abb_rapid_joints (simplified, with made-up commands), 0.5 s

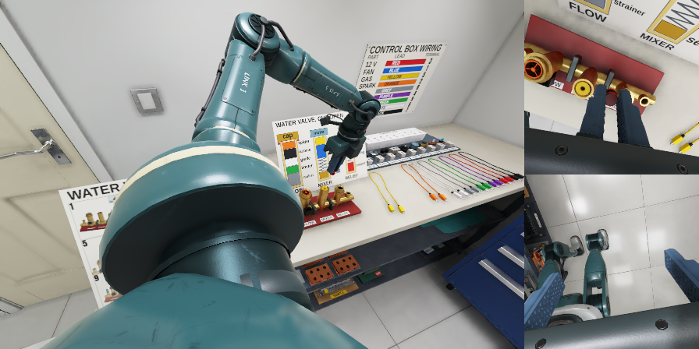R joints -6 124 35 121 -47 92 -135, 309 -280 368, 0 0 -100, 0 -100 0, 110. L joints -36 125 14 93 -68 68 -66, 438 467 175, -4 13 -99, 99 16 -2, 13. Torso joints 413. Base. Head 71 38. Camera 58 81 533, 26 74 -62, 95 -33 0
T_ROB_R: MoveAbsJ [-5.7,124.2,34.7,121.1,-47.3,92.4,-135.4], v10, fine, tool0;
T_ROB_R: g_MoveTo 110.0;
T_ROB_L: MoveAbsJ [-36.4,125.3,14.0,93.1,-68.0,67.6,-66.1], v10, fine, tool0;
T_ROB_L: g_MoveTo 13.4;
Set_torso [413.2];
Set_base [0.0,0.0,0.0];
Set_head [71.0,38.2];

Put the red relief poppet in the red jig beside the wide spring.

T_ROB_R: MoveAbsJ [-5.7,124.2,34.7,121.0,-47.3,92.4,-135.5], v10, fine, tool0;
T_ROB_L: MoveAbsJ [-42.2,130.7,18.9,88.1,-63.9,67.2,-66.0], v80, fine, tool0;
T_ROB_L: g_MoveTo 7.4;
